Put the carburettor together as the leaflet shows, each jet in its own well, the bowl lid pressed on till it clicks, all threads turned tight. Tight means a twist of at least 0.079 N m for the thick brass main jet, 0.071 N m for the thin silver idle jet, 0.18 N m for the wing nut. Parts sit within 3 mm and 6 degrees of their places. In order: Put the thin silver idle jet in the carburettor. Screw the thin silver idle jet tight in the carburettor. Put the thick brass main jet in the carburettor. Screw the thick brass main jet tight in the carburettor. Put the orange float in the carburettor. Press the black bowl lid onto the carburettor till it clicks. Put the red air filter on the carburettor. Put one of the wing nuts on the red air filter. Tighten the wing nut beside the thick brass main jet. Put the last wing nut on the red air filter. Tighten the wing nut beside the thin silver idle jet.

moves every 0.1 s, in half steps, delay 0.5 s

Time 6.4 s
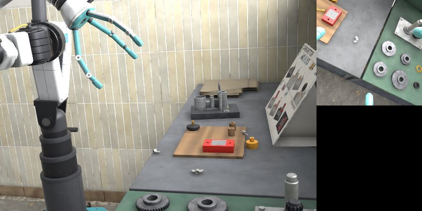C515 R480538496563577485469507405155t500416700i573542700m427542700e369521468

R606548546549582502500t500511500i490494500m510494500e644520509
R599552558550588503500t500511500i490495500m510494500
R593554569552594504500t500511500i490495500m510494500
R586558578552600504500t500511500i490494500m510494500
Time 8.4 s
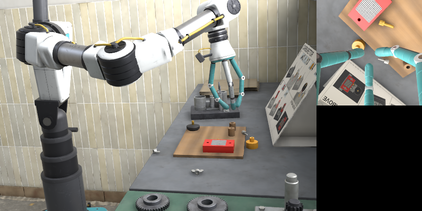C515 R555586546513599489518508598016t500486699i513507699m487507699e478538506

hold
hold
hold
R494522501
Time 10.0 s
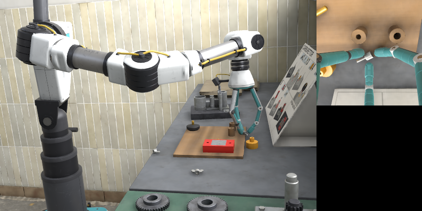C515 R564611559502600491572505569020t500484699i514508699m486508700e484547522

hold
hold
Ri502501501
hold
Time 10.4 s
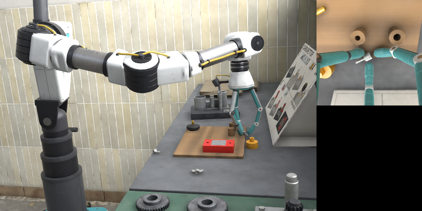C515 R564611559503600491572505569020t500484699i514508699m486508700e484547522

Rt500504500i498498501m504498500
Rt500505500i497498501m505497500
Rt500505500
Rt500499500i496497500m501499499
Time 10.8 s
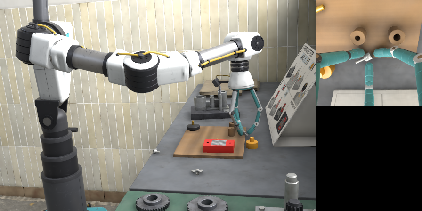C515 R564611559503600491572505569020t500484699i513508699m486508700e484547522

Rt500499500i496497500
Ri496497500
Rt500501500i499500500m501499500
Rt500506498i495497498m507496498
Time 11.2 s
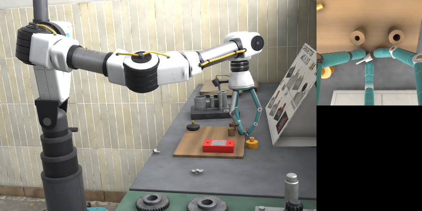C515 R564611559503600491572505569014t500487700i512507700m488507700e484547522

Rt500510497i490495496m512493496
Rt500512496i487493495m514492495
Rm513492494
Ri488493495
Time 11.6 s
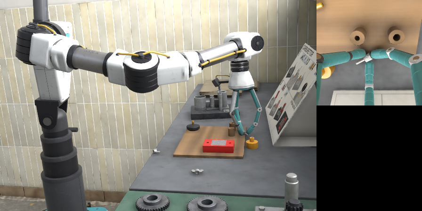C515 R564611559503600491572505569012t500486700i508505699m488507699e484547522

R499496502t500510497m512491495
R499488502
R499476502
R499456502t500506498i493496497m508493497
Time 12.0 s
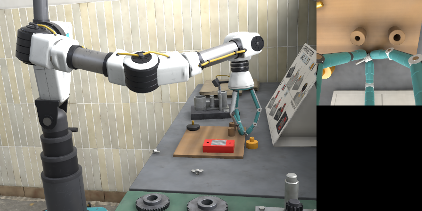C515 R564612559502600491572505569008t500488699i507504699m491507699e484547522

R497438500
R496422502
R498422503
R498444503
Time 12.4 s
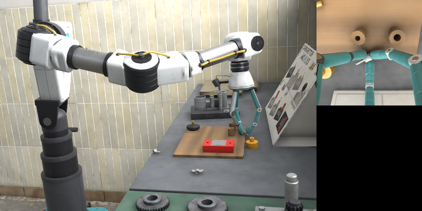C515 R564611559502600490572505569008t500488699i507504699m491506699e484547522

hold
hold
hold
hold
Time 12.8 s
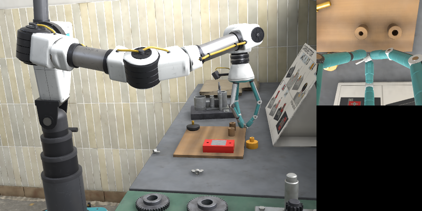C515 R564602559503600491572505569009t500488699i507504699m490506699e485542521

hold
hold
R498496503
R496494505
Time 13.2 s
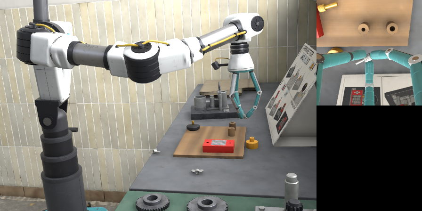C515 R564597559502600491572505569009t500488699i507504699m490506699e486540522

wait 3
R491460518507462498500
R487426533512424494500
R483398545516394489500
R480396550515382487500t500508497i492495496m510492495
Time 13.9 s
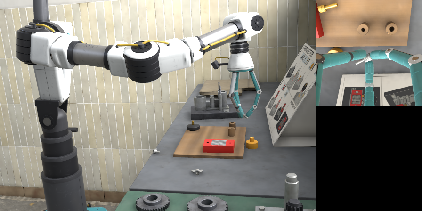C515 R564596559502600490572505569009t500488699i507504699m490506699e486540522

R480412553512378481500t500509497i490494496m512491495
R480428553510378477500t500510497i489493496m513490494
R480452553508378473500
R480472553506380469500
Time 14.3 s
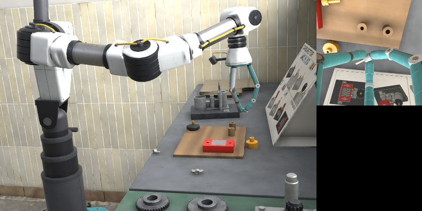C515 R563588564507600497548499588009t500488699i507504699m490506699e485537519

R482488554502380464500m513491494
R482494554500382460500
R480496555497384455500
R480498555495386451500
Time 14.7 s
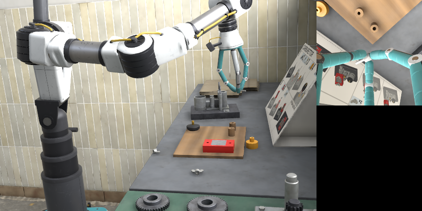C515 R561576572515598509490492599008t500488699i507504699m490506699e483535515

R482500554493388447500
R482502554491390443500
R482500554487392437500
R482500554485394433500
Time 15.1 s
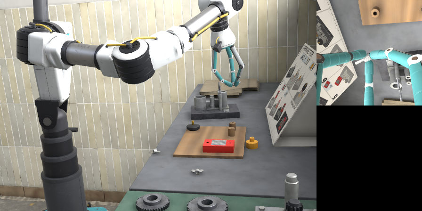C515 R559574582524594525424502565008t500488699i507503699m490505699e479539509

R480500555482396431500
R482502554480400427500
R480502555478404423500
R482502554476406419500
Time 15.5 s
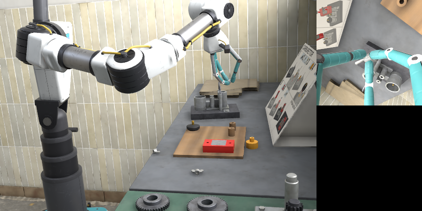C515 R557574591532586538405531510008t500488699i507503699m490506699e475544505

R482502554473410417500
R480504555473414414500
R482504557471418410500
R480504555470422407500
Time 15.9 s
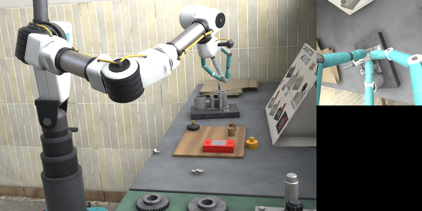C515 R555574600539578549428559463008t500488699i507503699m490506699e472548502

R482504554467426405500
R482506557467430402500
R482512557464434399500
R482520557463438396500
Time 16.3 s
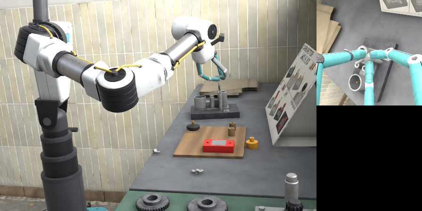C515 R552574610546565561496570429008t500488699i507503699m490506699e468555499

R482530557462444395500i489494495m512490494
R483540555461448392500
R484546553463456396500
R485552549466464406500
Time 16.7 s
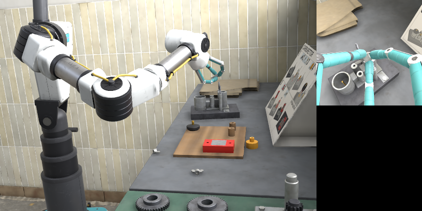C515 R550574619551551570556542429008t500488699i507503699m490506699e464561499

R486558537475476431500
R490558523484486458500
R493544512t499509497i493495497m510492496
R496524505496496492500t499507498i495496498m509494497
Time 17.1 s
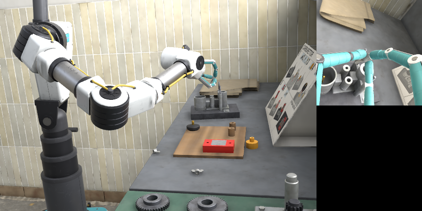C515 R548579628554535576584485448008t500487699i506503699m490505699e461567499

R496508505
hold
Rm509493496
hold
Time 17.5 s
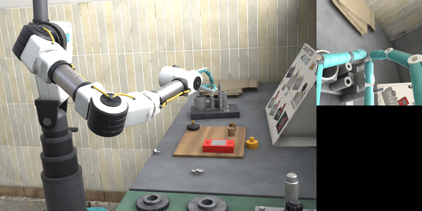C515 R547587633555527579580455460008t500487699i506503699m490505699e460571500

R496500502
R494504501501502498500
R494508501
R495508504
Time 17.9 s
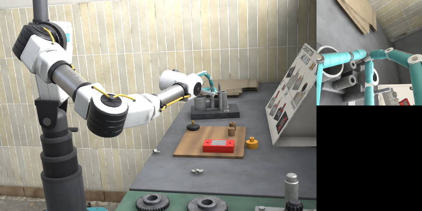C515 R547589633555527579580454461009t500487699i507503699m490505699e460571500

R499504504
R501502506
R501500506
R501498506
R499498504
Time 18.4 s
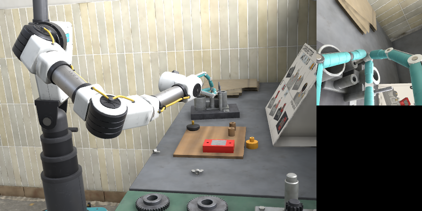C515 R547590632556526579579453460009t500487699i507503699m490505699e459572500

R499500504
R498502503
R495504504
R495506504
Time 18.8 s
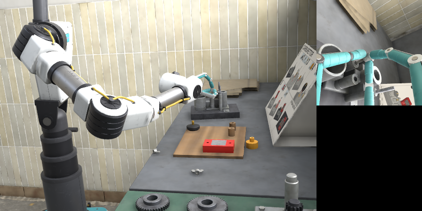C515 R547591633556526579579453460009t500487699i507503699m490505699e459572501

R496510502
R498510503
hold
R498506503498500499500t499509497i493495497m509492496
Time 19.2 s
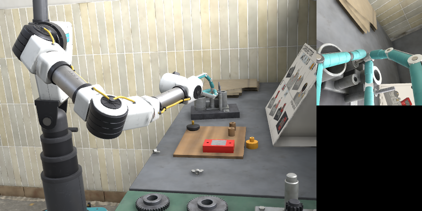C515 R547591633556526579579453460009t500487699i507503699m490505699e459572501

Rt499510496i491494495m510491495
Rt499511496i489493495m511490495
Rt499510497
R498498503500500500500t499510497
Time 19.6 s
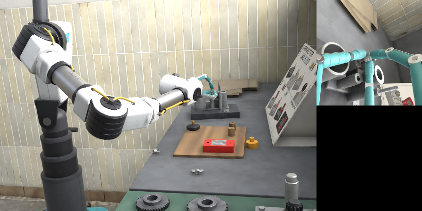C515 R547592633556526579579453460009t500487699i508504699m491506699e459573501

Rt499510497
hold
hold
R498498503
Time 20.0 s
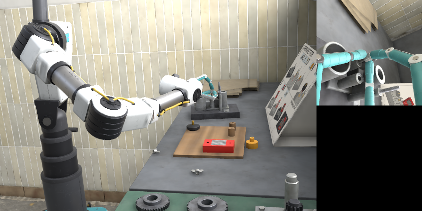C515 R547593633556526579579453460008t500488699i507504699m491506699e459573501

hold
hold
hold
hold
Rt500506498i494497498m506494497
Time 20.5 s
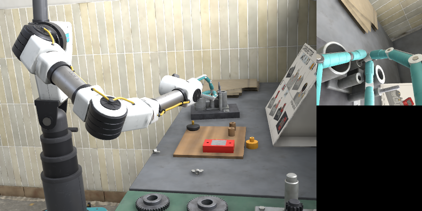C515 R547592633556526579579453460008t500488699i507504698m491506699e459573501

Rt500501500i499500500m501499500
Rt500499500i501500500m499500500
Rt500498500i502500500m499501500
Rt500498500i502501500m498501500
Rt500498500i502501500
hold
Ri503502500m499501500
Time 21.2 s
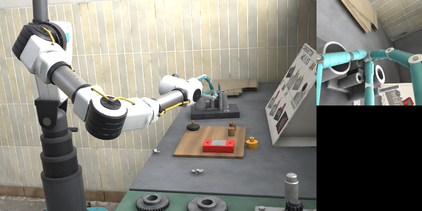C515 R547592633556526579579453460010t500487699i508504699m490506699e459573501

R498488503500500503500i503502500m498501500
R498474503501502506500i503502500
R498458506505508524500
R498448506514518551500
